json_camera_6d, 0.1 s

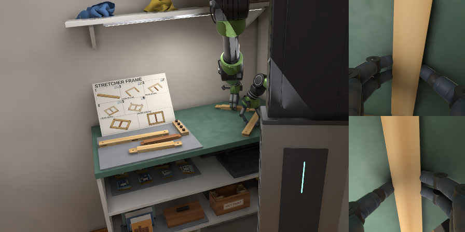R 412 35 1527, 15 93 34, 87 3 -48, 32, tips 0 -24 144, 12 25 146, -12 25 146. L 373 -59 1761, 5 95 31, 47 -30 83, 32, tips 0 24 144, 12 -25 146, -12 -25 146. Base. Camera 662, -9 -92 -38
{"right": {"position": [0.412, 0.035, 1.527], "rotation": [0.461, -0.372, 0.806, 0.874, 0.034, -0.485], "gripper": 0.032, "thumb": [0.000, -0.024, 0.144], "index": [0.012, 0.025, 0.146], "middle": [-0.012, 0.025, 0.146]}, "left": {"position": [0.373, -0.059, 1.761], "rotation": [-0.882, -0.107, 0.460, 0.470, -0.299, 0.831], "gripper": 0.032, "thumb": [0.000, 0.024, 0.144], "index": [0.012, -0.025, 0.146], "middle": [-0.012, -0.025, 0.146]}, "base": [0.000, 0.000, 0.000]}

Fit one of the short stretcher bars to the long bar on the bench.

{"right": {"position": [0.412, 0.037, 1.528], "rotation": [0.461, -0.372, 0.806, 0.874, 0.032, -0.485], "gripper": 0.017, "thumb": [0.000, -0.004, 0.138], "index": [0.012, 0.006, 0.139], "middle": [-0.012, 0.007, 0.140]}, "left": {"position": [0.372, -0.056, 1.763], "rotation": [-0.882, -0.107, 0.459, 0.468, -0.303, 0.830], "gripper": 0.017, "thumb": [0.000, 0.003, 0.137], "index": [0.012, -0.007, 0.141], "middle": [-0.012, -0.008, 0.141]}, "base": [0.000, 0.000, 0.000]}
